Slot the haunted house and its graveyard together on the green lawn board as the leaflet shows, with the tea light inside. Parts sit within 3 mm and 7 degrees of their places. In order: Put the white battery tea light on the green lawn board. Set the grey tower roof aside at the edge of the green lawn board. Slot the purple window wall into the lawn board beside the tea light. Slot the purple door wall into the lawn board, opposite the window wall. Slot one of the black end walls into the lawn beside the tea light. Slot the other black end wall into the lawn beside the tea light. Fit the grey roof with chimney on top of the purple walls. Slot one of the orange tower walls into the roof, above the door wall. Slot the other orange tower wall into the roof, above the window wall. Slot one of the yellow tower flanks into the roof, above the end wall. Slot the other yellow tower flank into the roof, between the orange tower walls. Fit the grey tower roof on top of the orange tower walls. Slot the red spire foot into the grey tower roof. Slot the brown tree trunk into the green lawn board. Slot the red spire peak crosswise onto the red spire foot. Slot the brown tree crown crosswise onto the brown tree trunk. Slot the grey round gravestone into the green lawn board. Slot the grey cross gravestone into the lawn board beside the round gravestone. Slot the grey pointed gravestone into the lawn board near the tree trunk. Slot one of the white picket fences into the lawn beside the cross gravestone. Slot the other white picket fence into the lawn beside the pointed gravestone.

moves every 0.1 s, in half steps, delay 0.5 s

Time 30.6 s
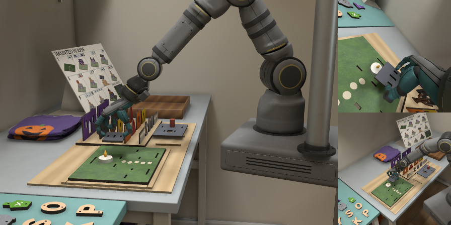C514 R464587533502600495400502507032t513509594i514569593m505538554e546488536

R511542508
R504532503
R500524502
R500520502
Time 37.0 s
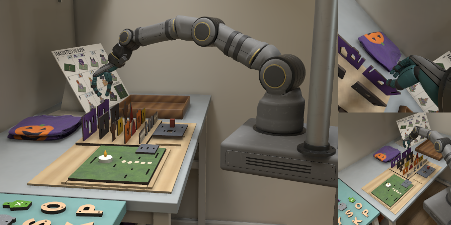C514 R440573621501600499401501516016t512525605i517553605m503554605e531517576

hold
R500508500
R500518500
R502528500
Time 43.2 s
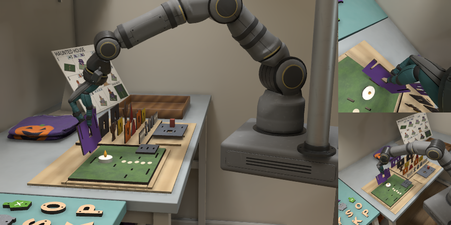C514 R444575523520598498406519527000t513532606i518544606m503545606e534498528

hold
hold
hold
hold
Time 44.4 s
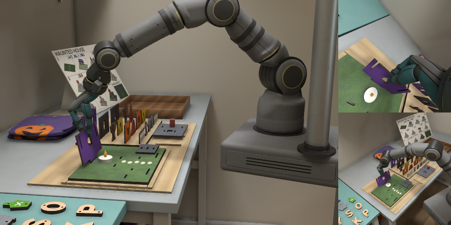C514 R444580523519598498406519527000t513532606i518544606m503545606e533500528

R500502502
hold
R498502502t501511496i499496498
R497502504
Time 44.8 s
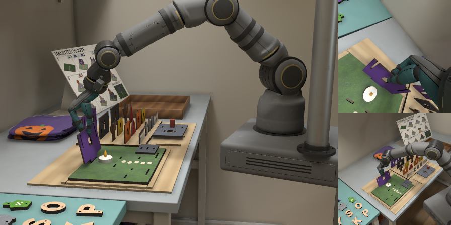C514 R444580523520598498404520522000t513532606i518544606m503545606e533499530

R495502503
R495500503
R495500503
R498502502
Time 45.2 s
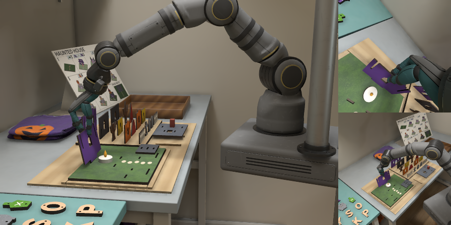C514 R444580523520598497404520521000t513532606i518544606m503545606e532499530

R500504502
hold
hold
hold
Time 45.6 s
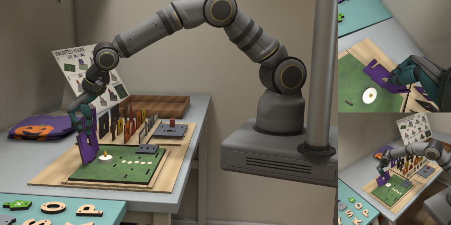C514 R443581523520598497404520521000t512532605i517544606m503545606e532500530

R502498502
R502494500
R506492501
R510492500
hold
R504496501
hold
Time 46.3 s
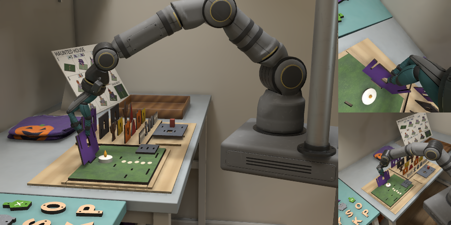C514 R442581523520598497404520521000t512532605i517543606m503545606e531501530

hold
hold
hold
hold
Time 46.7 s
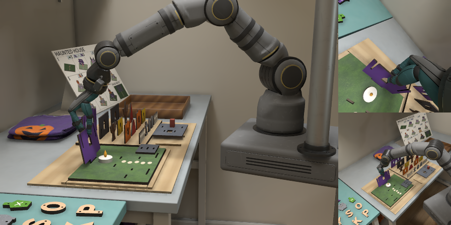C514 R444580523520598497404520521000t512532605i517544606m503545606e533499530

R500500502500502500500
R500502502500502498500
R500504502
R500504502
R498502502
R495500503
R493500503
R495500503
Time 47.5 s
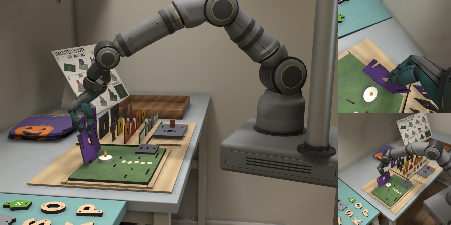C514 R444580523521598497405521522000t512532605i517544606m503545606e532500530

R498502502
R502504502
hold
hold
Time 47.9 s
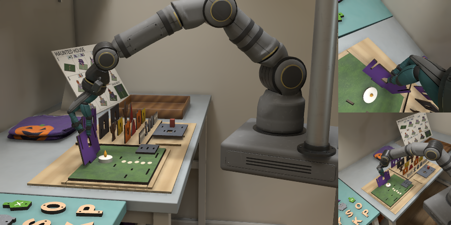C514 R443581523521598497405521522000t512532605i517544606m503545606e532500530

hold
R502498502
R502494502
R506492501
R508492500
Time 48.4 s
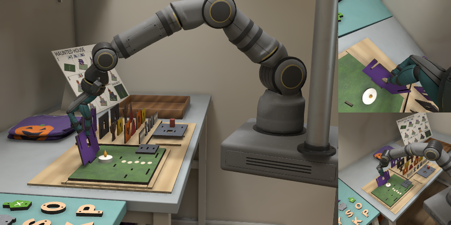C514 R442581523521598497405521522000t512532605i517543606m503545606e531501530

hold
R504496501
hold
hold
hold
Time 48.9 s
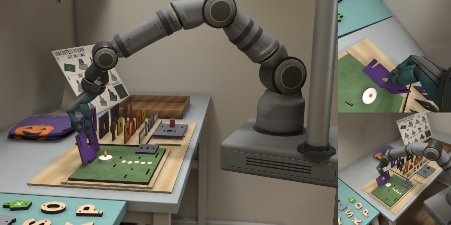C514 R443580523521598497405521522000t512532605i517544606m503545606e531500530

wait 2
R502498502500500502500
R502500502499498504500
hold
R502502502
